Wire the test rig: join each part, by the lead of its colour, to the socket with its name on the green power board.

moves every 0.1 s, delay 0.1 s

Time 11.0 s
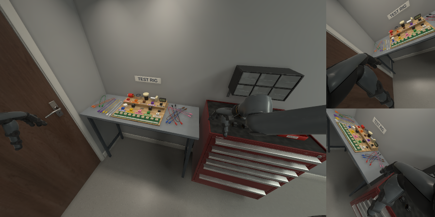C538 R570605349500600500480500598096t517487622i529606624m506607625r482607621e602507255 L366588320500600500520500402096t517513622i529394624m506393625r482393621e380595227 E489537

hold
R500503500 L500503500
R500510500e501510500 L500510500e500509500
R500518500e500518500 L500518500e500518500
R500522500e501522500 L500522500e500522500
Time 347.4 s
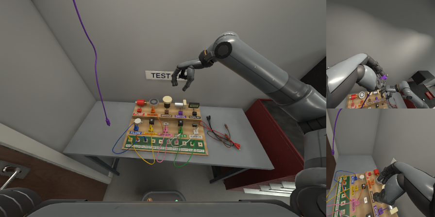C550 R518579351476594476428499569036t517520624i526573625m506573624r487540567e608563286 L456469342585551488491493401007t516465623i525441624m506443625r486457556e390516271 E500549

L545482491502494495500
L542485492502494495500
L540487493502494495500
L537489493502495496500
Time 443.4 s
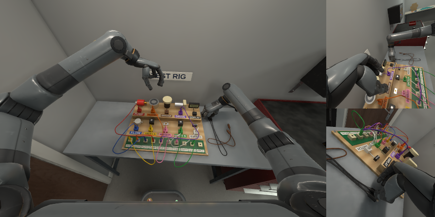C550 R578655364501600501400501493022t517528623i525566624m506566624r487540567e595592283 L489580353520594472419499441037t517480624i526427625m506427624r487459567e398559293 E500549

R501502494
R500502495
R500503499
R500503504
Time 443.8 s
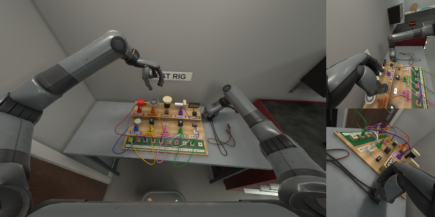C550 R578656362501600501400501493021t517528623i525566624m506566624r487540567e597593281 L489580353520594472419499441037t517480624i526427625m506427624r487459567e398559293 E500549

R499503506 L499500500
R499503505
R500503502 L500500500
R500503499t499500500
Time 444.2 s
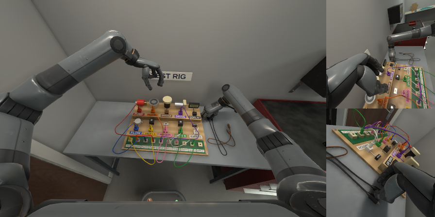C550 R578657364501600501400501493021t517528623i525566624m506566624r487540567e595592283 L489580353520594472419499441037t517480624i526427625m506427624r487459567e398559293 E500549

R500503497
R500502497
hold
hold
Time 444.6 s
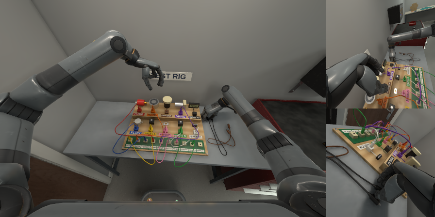C550 R578658363501600501400501493021t516528623i525566624m506566624r487540567e595593283 L489580353520594472419499441037t517480624i526427625m506427624r487459567e398559293 E500549

Rt501503500m500499500
Rt502508498i500498499m500497499r500500498
Rt502513497i500495499m500494498r500500497
Rt502513497i500494499m500494498r500500497
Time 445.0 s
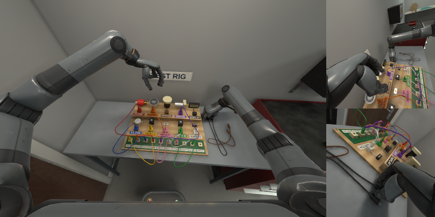C550 R578658363501600501400501493018t516530623i525565624m506565624r487540566e595593282 L489580353520594472419499441037t517480624i526427625m506427624r487459567e398559293 E500549

R500501500r500500497
Ri500496499m500496499r500500497
Rt500507498i500495499m500495499r500500497
Rr500500497
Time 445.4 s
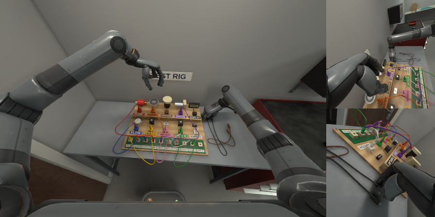C550 R578659363501600501400501493008t518537622i525562623m506561623r487541562e595593283 L489580353520594472419499441037t517480624i526427625m506427624r487459567e398559293 E500549

Ri500495499
Rt501508497r500501497
Ri500495499m500495498
hold
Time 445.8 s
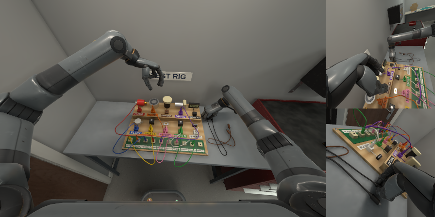C550 R578658363501600501400501493007t518537622i525562624m506560623r487541558e595593283 L489580353520594472419499441037t517480624i526427625m506427624r487459567e398559293 E500549

Rr500501499
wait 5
Rt500504499i500497499m500498499
Rt500499500i500499500m500499500
Ri500501500m500501500
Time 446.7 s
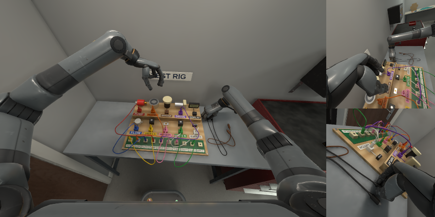C550 R578658363501600501400501493008t517537622i525562624m506560623r486542557e595593283 L489580353520594472419499441037t517480624i526427625m506427624r487459567e398559293 E500549

Rt500499500i500502500m500502500
Rt500499500i500503500m500502500
hold
Rm500501500
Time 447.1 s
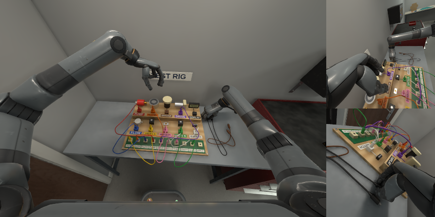C550 R578659363501600501400501493011t517535622i525563623m506562624r486542557e595593283 L489580353520594472419499441037t517480624i526427625m506427624r487459567e398559293 E500549

Ri500502501
R500497500i500503501
R501490501t500499500
R503479505t500498500i500501500m500501500r500499502
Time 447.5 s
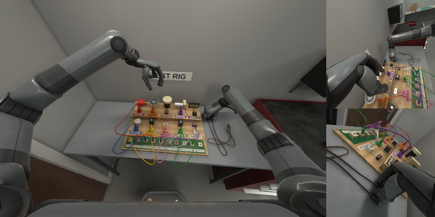C550 R578658363501600501400501493013t517535622i525565624m506563624r486542557e595593282 L489580353520594472419499441037t517480624i526427625m506427624r487459567e398559293 E500549

R505468509t500496501m500502501r500499505
R505467510t500495501r500498506
R504474508r500499506
R503484505m500501500r500499505
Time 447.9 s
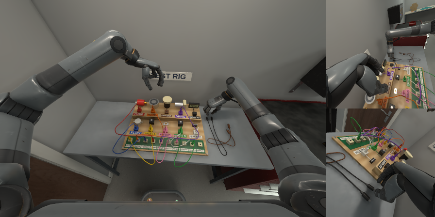C550 R580645367501600501400501493018t517530623i525565624m506565624r487541562e597589284 L489580353520594472419499441037t517480624i526427625m506427624r487459567e398559293 E500549

hold
Rt500499500r500500502
hold
R500500500
R499503499i500501500
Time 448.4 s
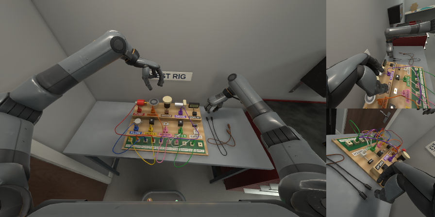C550 R581642368501600501400501493020t517529623i525565624m506565624r487540566e597587285 L489580353520594472419499441037t517480624i526427625m506427624r487459567e398559293 E500549

R497508497t500504499i500499500m500498499r500500499
R496516493500501501500t500499500i500501500m500500501r500500501
R494522490t500504500i500498500m500498500r500500499
R494524490t501508498i500496499m500496498r500500497
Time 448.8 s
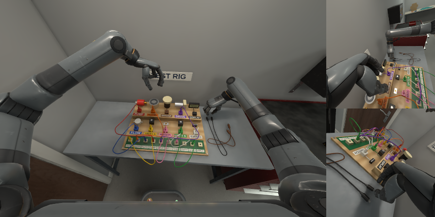C550 R580646366501600501400501493018t517530622i525565624m506565624r487540566e597589284 L489580353520594472419499441037t517480624i526427625m506427624r487459567e398559293 E500549

R496523494t501512497i500494499m500494497r500500497
R497519497t500497501i500501501m500500501r500500501
R499514499499501500500t499498501i500501500m500500501r500500501
R500509499t499492503i500503501m500504502r500500503
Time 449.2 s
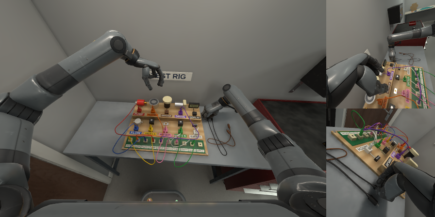C550 R578657363500600501400500494010t518535622i525562624m506561624r487540565e596593282 L489580353520594472419499441037t517480624i526427625m506427624r487459567e398559293 E500549

R500505500500500500500
Rr500500501
Rt499497500
Rt499496500
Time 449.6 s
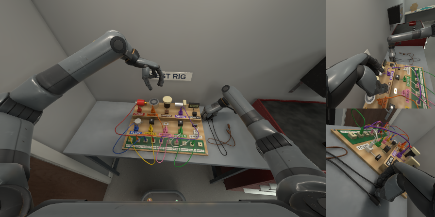C550 R578658364500600501400500494016t517532623i525564625m506564625r487540567e595593283 L489580353520594472419500441037t517480624i526427625m506427624r487459567e398559294 E500549

hold
hold
Rt500503501i500495500m500495500
hold
Rt500504500i499494500m500495500
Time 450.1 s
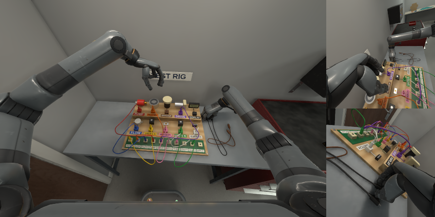C550 R578658364500600500400500494017t517530623i525564625m506563625r487540567e595593283 L489580353520594472419499441037t517480624i526427625m506427624r487459567e398559293 E500549

Rt500506500i499494500m500495500
Rt500506500i499494500m500495500
Rt500503499i500498499m500499499
Rt501508497i500497498m500498498r500500499
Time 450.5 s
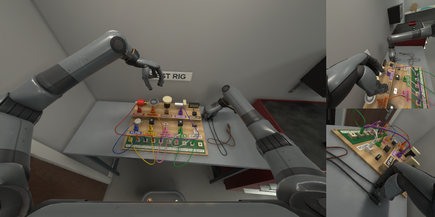C550 R578658364500600501400500494009t517532625i524558626m506558625r487540567e595593283 L489580353520594472419499441037t517480624i526427625m506427624r487459567e398559293 E500549

R500502500t501514495i500495497m500496497r500500497
Rt502517494i499493497m500494497
Rr500500497
Rt502515495r500500497
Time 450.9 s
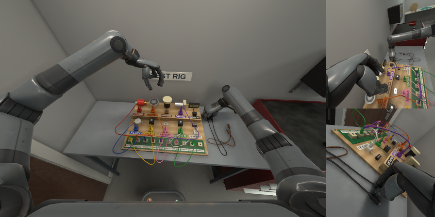C550 R578658363500600500400500494007t517534624i524558624m506558624r487540564e595593283 L489580353520594472419499441037t517480624i526427625m506427624r487459567e398559293 E500549

Ri499492498r500500497
Rr500500497
hold
Rm500494497r500501497
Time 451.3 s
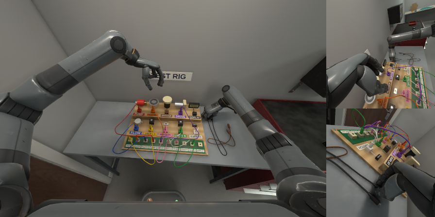C550 R578658363500600500400500494007t517534623i524558625m506558624r487540561e595593283 L489580353520594472419499441037t517480624i526427625m506427624r487459567e398559293 E500549

hold
hold
R500497500501500501500r500501498
R500492499
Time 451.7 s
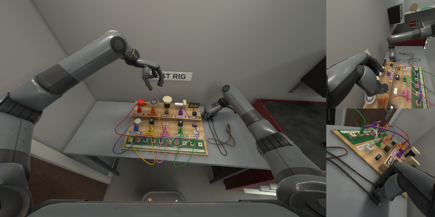C550 R578658363500600500400500494007t517534623i524557625m506558624r487541558e595593283 L489580353520594472419499441037t517480624i526427625m506427624r487459567e398559293 E500549

R502484499503499501500
R503478499505499502500
R504470499507499503500
R505463498509498504500
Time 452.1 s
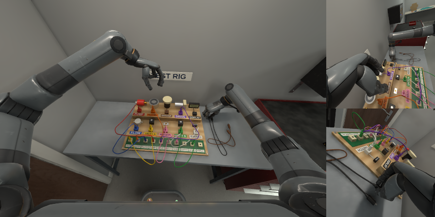C550 R579652363498600505400499493007t517534623i524558625m506558624r487542556e598593279 L489580353520594472419499441037t517480624i526427625m506427624r487459567e398559293 E500549

R506456498511498505500
R505452497512498506500
R505449497513498506500
R505449497513498505500
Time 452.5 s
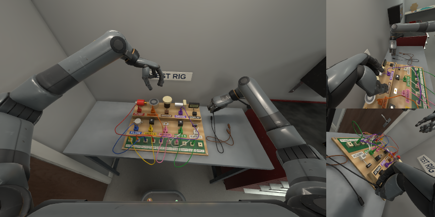C550 R580633363491597521401493490007t517534623i524558625m506558624r487542556e606592271 L489580353520594472419499441037t517480624i526427625m506427624r487459567e398559293 E500549

R505448498513498505500
R505447498513498505500
R505448498512498504500
R505447498512499504500e510490493
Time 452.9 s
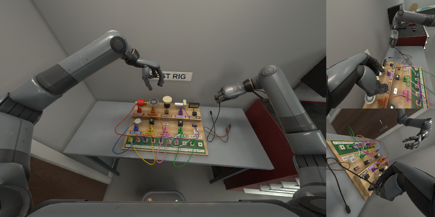C550 R582610362483590540402488485007t517534623i524558625m506558624r487542556e611589265 L489580353520594472419499441037t517480624i526427625m506427624r487459567e398559293 E500549

R505447498513499504500
R505448498513499504500
R504447498512499504500
R504448499512499503500
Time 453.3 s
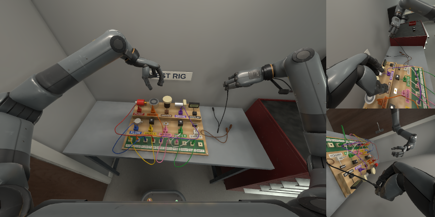C550 R584586362478580556403486481007t517534623i524558625m506558624r487542556e615585263 L489579353520594472419499441037t517480624i526427625m506427624r487459567e398559293 E500549

R505448499512499503500
R505448499511499503500
R505447499510499503500
R504448499510500503500e503483508
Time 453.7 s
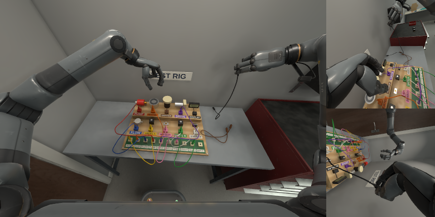C550 R586563362473568569404486477007t517534623i524558625m506558624r487542556e616581265 L489579353520594472419499441037t517480624i526427625m506427624r487459567e398559293 E500549

R504447499510500503500
R503447498509500503500
R503447498509500503500i499491496m500494498r500501500
R501447499508500503500
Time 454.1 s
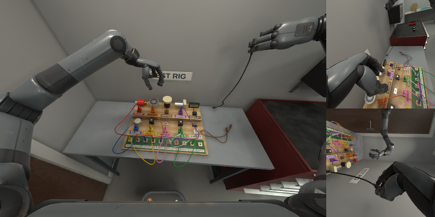C550 R588539361470556577405485474007t517534623i524558625m506558624r487542556e617573269 L489579353520594472419499441037t517480624i526427625m506427624r487459567e398559293 E500549

R500448498507500502500
R499449497507499502500
R498453496506499502500e498475509
R497459495505500502500e499478505
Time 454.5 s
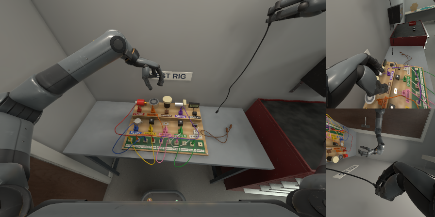C550 R588518361468547582405485472007t517534623i524557624m506558624r486543556e615562275 L489579353520594472419499441037t517480624i526427625m506427624r487459567e398559293 E500549

R497466495505500501500
R498472496504500501500
R498481498502500501500
R498488498
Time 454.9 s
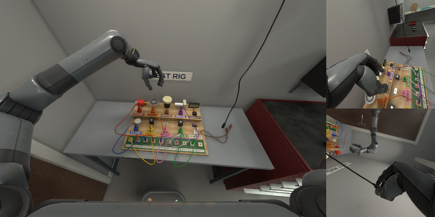C550 R587500359467540586406485470007t517534623i524557624m506558625r486543556e615554278 L489580353520594472419499441037t517480624i526427625m506427624r487459567e398559293 E500549

R499494499501500500500
hold
hold
hold
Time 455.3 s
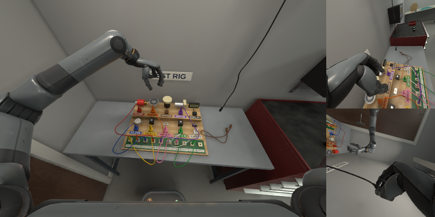C550 R586497358466538586406485470007t517534623i524557624m506558625r486543556e614552279 L489580353520594472419499441037t517480624i526427625m506427624r487459567e398559293 E500549

hold
hold
hold
hold
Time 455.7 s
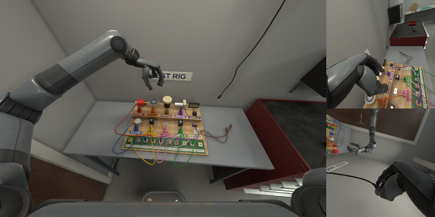C550 R586497358466538586406485470007t517534623i524557624m506558625r486543556e614552279 L489580353520594472419499441037t517480624i526427625m506427624r487459567e398559293 E500549

R500499499
R499497498500500501500
R498494497501500501500
R498491496
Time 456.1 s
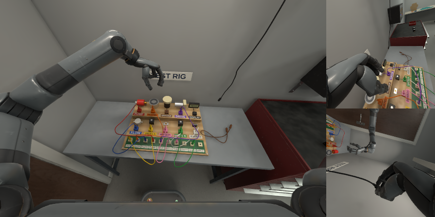C550 R586496358466538586406484470007t517534623i524557624m506558625r486543556e614552279 L489580353520594472419499441037t517480624i526427625m506427624r487459567e398559293 E500549

R497489494501500501500
R495486493502500502500
R492484492502500502500
R490483491502499501500
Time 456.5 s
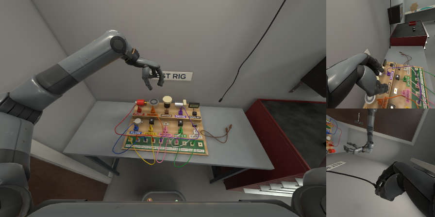C550 R585492356466536587406483470007t517534623i524557624m506558625r486543556e614550279 L489580353520594472419499441037t517480624i526427625m506427624r487459567e398559293 E500549

R487481490503499501500
R483480490503499501500
R480480490502499501500
R477480489502498501500
